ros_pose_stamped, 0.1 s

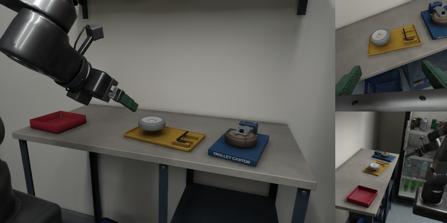R 289 -193 196, 83 -4 -55, -15 -98 -15, 110. Base. Camera -170 -520 324, 89 36 -27, 38 -92 2
pose: {position: {x: 0.2894, y: -0.1934, z: 0.1964}, orientation: {x: -0.875, y: 0.103, z: -0.472, w: 0.030}}
gripper: {position: 0.1100}
base: {forward: 0.0000, left: 0.0000, turn_left: 0.000}

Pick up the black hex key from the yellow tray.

pose: {position: {x: 0.2877, y: -0.1942, z: 0.1966}, orientation: {x: -0.875, y: 0.103, z: -0.472, w: 0.030}}
base: {forward: 0.0024, left: 0.0009, turn_left: 0.000}
